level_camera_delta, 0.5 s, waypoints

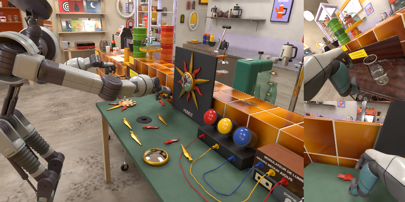R 101 660 1675, -8 89 44, 95 -6 31, 19, tips 24 31 133, 25 86 136, 9 54 93. L -348 560 1992, 19 93 31, -42 36 -83, 18, tips 24 -31 133, 25 -85 135, 9 -54 93. Base. Camera 707, 1 38 93, 100 -2 0

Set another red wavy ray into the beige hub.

R502548528500492499499t500500500i500499500m500500500 L500500500500500500501t500500500i500500500m500500499 B500500500
